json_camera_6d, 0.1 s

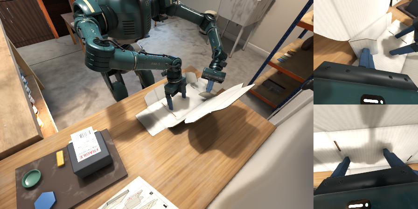R 107 -15 778, 19 76 62, 67 -56 49, 99. L 264 -61 786, -33 94 -8, -93 -31 18, 0. Base. Camera 610, 5 -62 -78
{"right": {"position": [0.107, -0.015, 0.778], "rotation": [-0.719, -0.323, 0.616, 0.669, -0.560, 0.488], "gripper": 0.099}, "left": {"position": [0.264, -0.061, 0.786], "rotation": [-0.140, -0.137, -0.981, -0.934, -0.310, 0.177], "gripper": 0.000}, "base": [0.000, 0.000, 0.000]}

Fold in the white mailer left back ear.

{"right": {"position": [0.104, -0.009, 0.788], "rotation": [-0.725, -0.370, 0.581, 0.671, -0.572, 0.472], "gripper": 0.100}, "left": {"position": [0.254, -0.039, 0.782], "rotation": [-0.141, -0.137, -0.981, -0.933, -0.312, 0.177], "gripper": 0.000}, "base": [0.000, 0.000, 0.000]}
